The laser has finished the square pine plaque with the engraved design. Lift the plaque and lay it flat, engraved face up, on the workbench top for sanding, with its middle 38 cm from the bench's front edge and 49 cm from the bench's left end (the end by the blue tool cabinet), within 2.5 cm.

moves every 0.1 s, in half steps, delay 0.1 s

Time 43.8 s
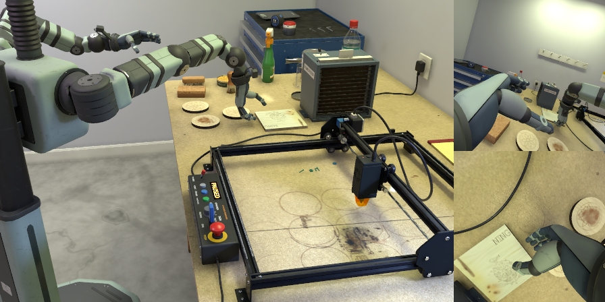C527 R529653636578560516443580479050t513510604i517571605m503574605r490570603e463599591 L430611679575520437435533432081t513510603i518411604m503411605r489410602e323585664

R475460489t500493500i500507500m500505500r500507500
R481472488t500490500i500510500m500509500r500510500e505476494
R479468488t500490500i500509500m500509500r500510500e532444465
R479462490t500493500m500505500e539434454
R473456489t500499500i500499500m501500500r500501499e526440456
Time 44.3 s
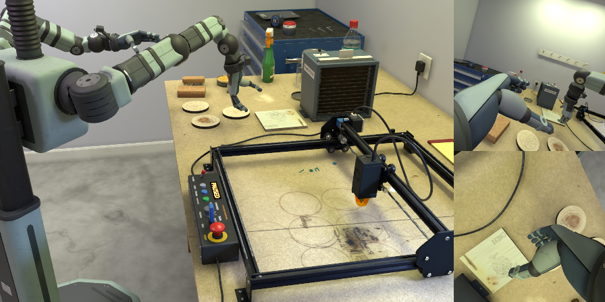C527 R524643635578560516443579479072t512498604i518582605m503582605r490582603e463591590 L430611679575520437435533432081t513510603i518411604m503411605r489410602e323585664

R467452487500500500500t500497500i500501500m500502500r500502499e509448469
R469454489t500496500i500504500m500503500r500504500e500458480
R477466490t500493499i500506499m500507500r500507500e495472489
R487480493i500505499
Rr500503500
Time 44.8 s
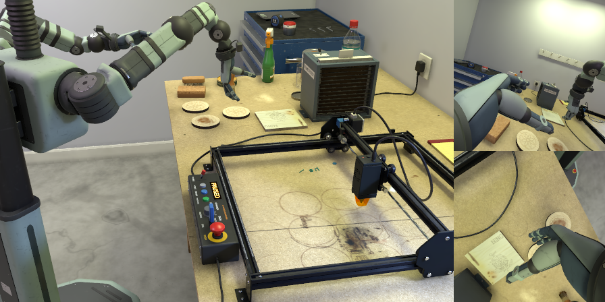C527 R518633633579560516443580479081t512491604i518587605m503588605r489588602e467577581 L430611679575520437435533432081t513510603i518411604m503411605r489410602e323585664

hold
hold
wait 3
R500500498
hold
hold
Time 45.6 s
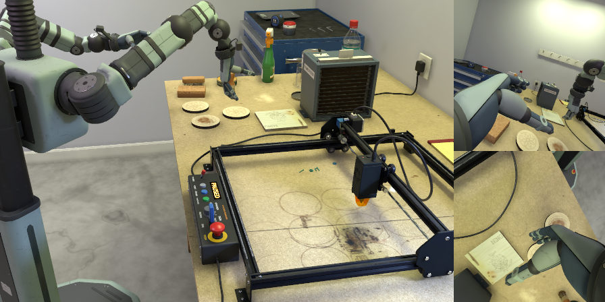C527 R518632633578560516443579479081t512490603i518589604m503589605r489590602e467576581 L430611679575520437435533432081t513510603i518411604m503411605r489410602e323585664

hold
hold
hold
hold
hold
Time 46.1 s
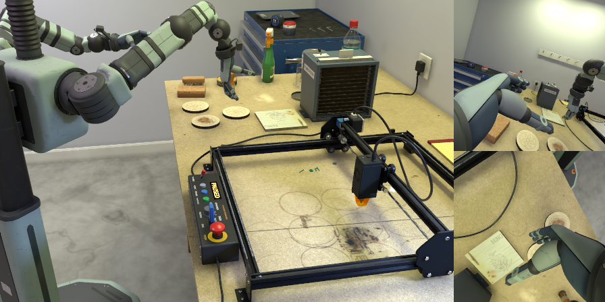C527 R518632633578560516443580479081t512490603i518589604m503589605r489590602e466577581 L430611679575520437435533432081t513510603i518411604m503411605r489410602e323585664

hold
hold
hold
hold
hold
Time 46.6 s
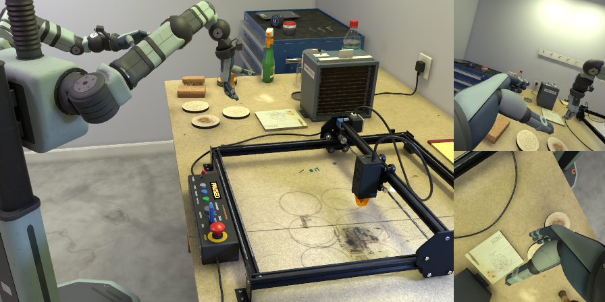C527 R518632633578560516443580479081t512490603i518589604m503589605r489590602e466577581 L430611679575520437435533432081t513510603i518411604m503411605r489410602e323585664

done
